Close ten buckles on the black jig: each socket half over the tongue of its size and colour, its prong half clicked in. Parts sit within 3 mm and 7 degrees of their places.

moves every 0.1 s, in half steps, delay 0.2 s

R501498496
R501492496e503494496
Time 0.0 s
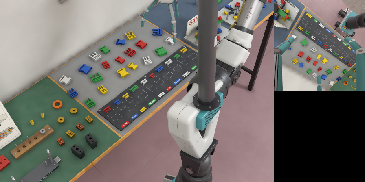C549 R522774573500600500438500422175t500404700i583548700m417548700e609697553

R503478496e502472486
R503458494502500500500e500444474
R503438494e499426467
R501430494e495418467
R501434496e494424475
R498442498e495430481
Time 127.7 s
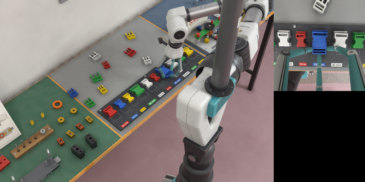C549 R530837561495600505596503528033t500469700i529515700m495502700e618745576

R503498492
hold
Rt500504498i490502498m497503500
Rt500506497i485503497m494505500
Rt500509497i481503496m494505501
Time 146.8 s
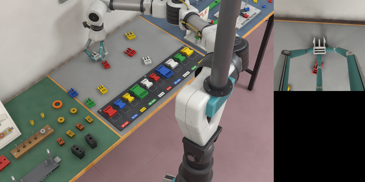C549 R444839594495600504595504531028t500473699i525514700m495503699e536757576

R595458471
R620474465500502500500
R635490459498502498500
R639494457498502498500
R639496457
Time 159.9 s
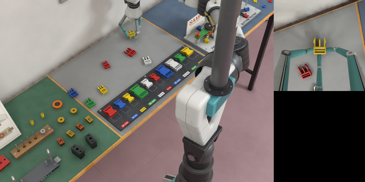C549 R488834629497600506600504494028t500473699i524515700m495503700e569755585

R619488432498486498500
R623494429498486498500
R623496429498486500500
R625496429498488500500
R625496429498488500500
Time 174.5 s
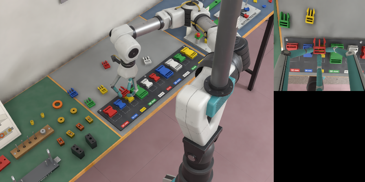C549 R479830524495600505596504528028t500473700i524514700m495503699e549764579

R486508375
R489518395498504500500
R494530432
R497534465
R500526488
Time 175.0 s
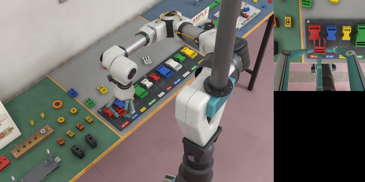C549 R476832498495600505596503526028t500473700i524514700m495503699e527769568

R501514496
hold
hold
hold
R500498498502500500500
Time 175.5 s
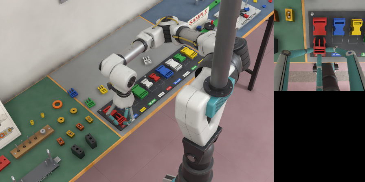C549 R475837494495600504597503525028t500473700i524514700m495503699e525772565

hold
hold
R500500500500498498500
R498502502
R495502505
R493500507
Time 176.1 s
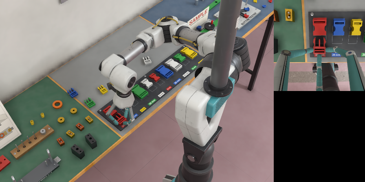C549 R475837494495600505597503525028t500473700i524514700m495503699e525772565

R491498507
R489498508
R489498508
R489498508
R491498509
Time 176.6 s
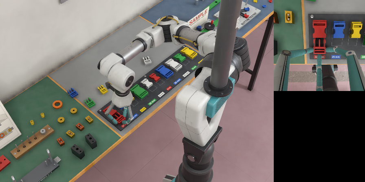C549 R474837495496600505597503526028t500473700i524514700m495503699e525772566

R491498509
R490498511
R488498510
R489498508
R489498508
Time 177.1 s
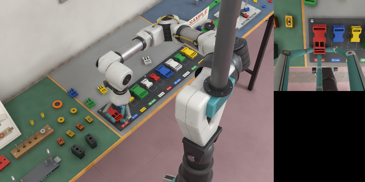C549 R472837498496600505597503526028t500473700i524514700m495503699e526771566

R491498509
R491498509
R491498509
R489498508
R489498508
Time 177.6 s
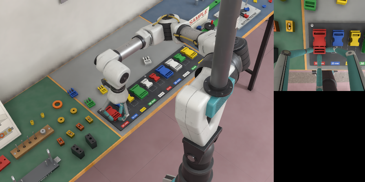C549 R470837500496600505597503526028t500473700i524514700m495503699e526771567

R486498510t500501500i500498499
R500498498i501496499
Ri503493498m502498499
Rt500502500i502490498m506496498
Rt500504499i500489498m507495497
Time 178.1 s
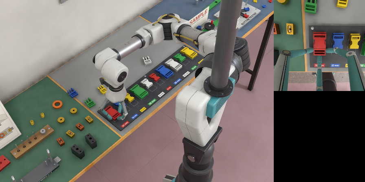C549 R468837501496600504597502526031t500472700i523516700m492505700e526770567

Rt500506499i498489499m508495497
hold
R501500496
R503500494
R505500491
hold
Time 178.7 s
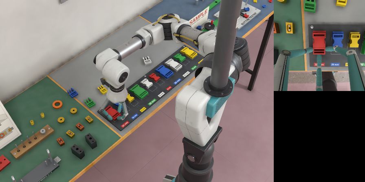C549 R469837501496600505597503526029t500471700i526512699m495502699e526770567

hold
hold
hold
R501498496t500491500i503502500m496504501
Rt500486499i504503500m493506502
Rt500486499i506503500m492507502
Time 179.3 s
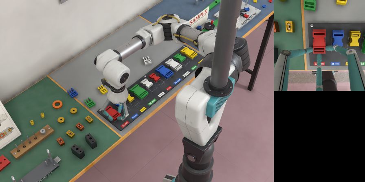C549 R470837500496600505597503526029t500471700i528511700m497501699e526771567

Rt500497500i502502500m498501501
Rt500506500i498502500m502498499
Rt500508500m506494499
Ri497501500m504496499
Rt500503500i498501500m502499500
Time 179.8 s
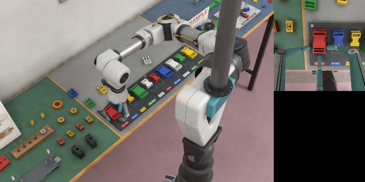C549 R470837500496600505597503526044t500460700i532515700m492505700e526771567

Rm499501500
hold
Rm499501500
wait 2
R503482494
R501468496
R480456509502502500500
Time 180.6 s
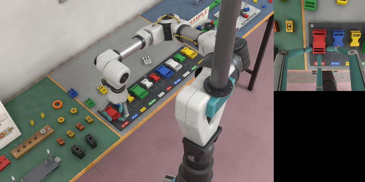C549 R470837500496600505597503526036t500466699i529516700m495503699e526771567

R453458530502504500500
R424470552500506500500
R404484565500506500500
R392492573500506500500
R388498575502506500500
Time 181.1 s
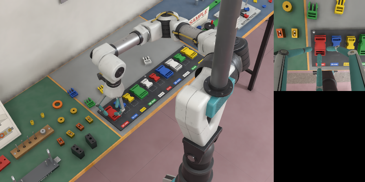C549 R464831504496600505597503524036t500466699i529516700m495503699e524767567

R388498577502506502500
R390498577502506502500
R390498575502506502500
R392498573502506502500
R402502567502506502500
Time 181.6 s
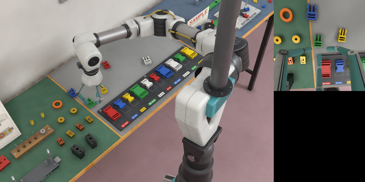C549 R442830519497600505598502520036t500466699i529516700m495503699e518763564

R417508557502506502500
R439516542502506502500
R460518527
R480514513
R493508505
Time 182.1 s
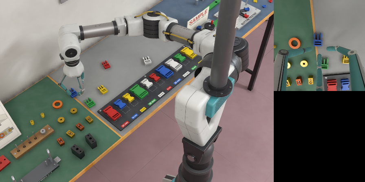C549 R423831532497600505599502516036t500466699i529516700m495503699e509760557

hold
hold
hold
R501506496500502502500
R499514494
R499522494
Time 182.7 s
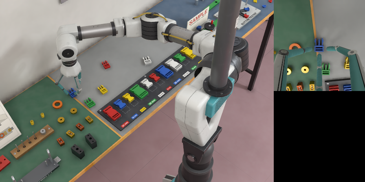C549 R420834534496600506599503515036t500466699i529516700m495503699e508760556

R499524496
R501520496
R501516496
hold
hold
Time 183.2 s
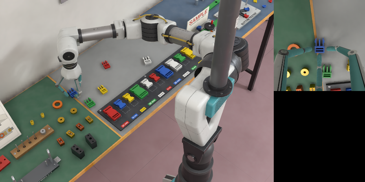C549 R420838534496600506599503514036t500466699i529516700m495503699e509762556

R500500498
hold
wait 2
Rt500512500i490495500
hold
hold
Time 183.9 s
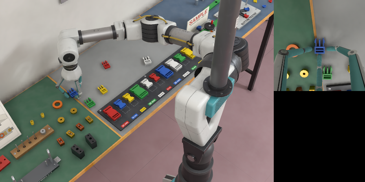C549 R420839534496600506599504514036t500467699i529516700m495503699e509763555

Rt500503500i496497499
Rt500504500i494495499
Rt500506499i492492498
Rt500507499i491491498
Rt500508498i490489497
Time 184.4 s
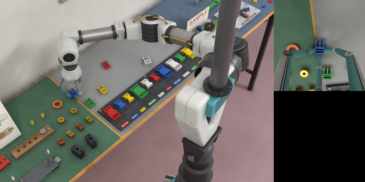C549 R420839534496600506599504514023t500477700i521513700m495503699e509763556

Rt500509497i490487496
hold
hold
hold
R501480496
R507464495
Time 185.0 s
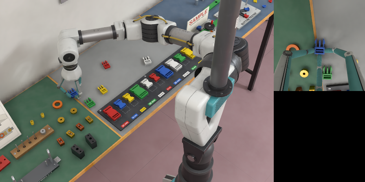C549 R420839534496600506599504514023t500477700i520513700m494503699e509763556

R529448484500498500500
R557446472500496500500
R589458458500494500500
R613474447500492500500
R626490441500492500500
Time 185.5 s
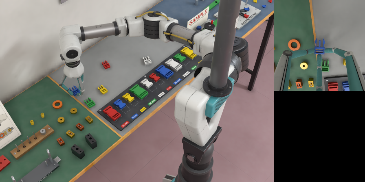C549 R425832531495600506599504515023t500477700i520513700m494503699e511761558

R632498438500492498500
R632500436498492498500
R632498436498492498500
R630498436498492498500
R630498438500492498500
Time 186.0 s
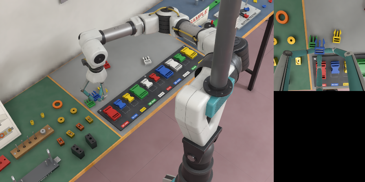C549 R450830520494600506598505521023t500477700i520513700m494503699e524762568

R630498438500492498500
R628500440500494498500
R613510445498494498500
R593520455498494498500
R559530470500494498500
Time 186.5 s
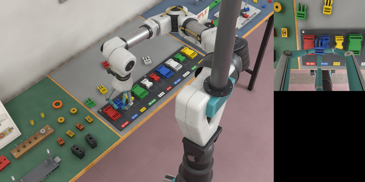C549 R476830508494600505596505526023t500477700i520513700m494503699e535765573

R531534482
R511526492500498498500
R503514496
hold
hold
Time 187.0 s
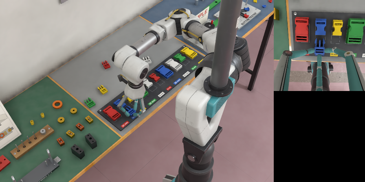C549 R486836504494600505596504529023t500477700i520513700m494503699e539769574

hold
hold
hold
hold
R498500498
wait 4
R500502498
R500504500502498498500
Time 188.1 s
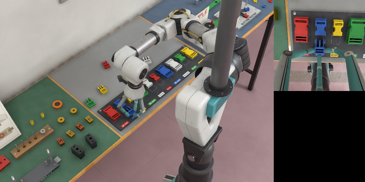C549 R486837504495600505596504529023t500477700i520513700m494503699e539770574

R497504504
R493502505
R491500507
R491498509
R488498510
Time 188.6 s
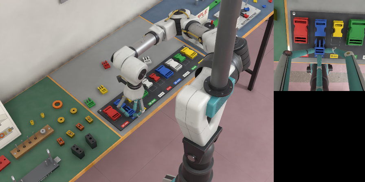C549 R486837505495600506595503530022t500477699i520513700m494503699e539770574

R488498510
R489500508
R491498509
R491498509
R489498508
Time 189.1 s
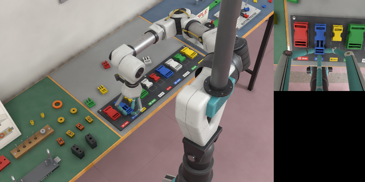C549 R483837507495600506595503530022t500477699i520513700m494503699e539769574

R489500508
R489498508
R489498508
R491498509
R491500509
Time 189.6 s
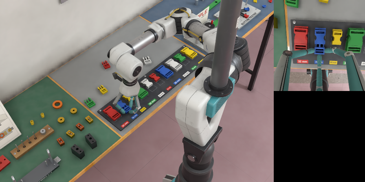C549 R481837509495600506595503530023t500477699i520513700m494503699e540769574

R491500509
R489498508
R489498508
R486498510t500501500i500497499
R500498498500500500500i501495499m502499500
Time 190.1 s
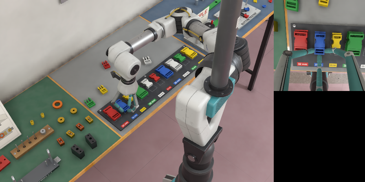C549 R479837511496600505595503530023t500477699i519513700m494504700e540768575

Rt500502500i503492498m504497499
Rt500504500i503488498m507495498
Rt500506499i501487498m508495497
Rt500508499i498487499m508496497
hold
